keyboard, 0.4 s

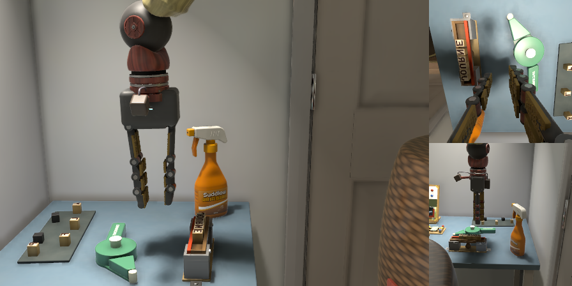R -104 273 757, 2 100 -1, -100 2 1, 30. Base. Camera 381, 0 24 97, 100 1 0

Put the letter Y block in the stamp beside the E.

> a74 f8 w63 i1 q2
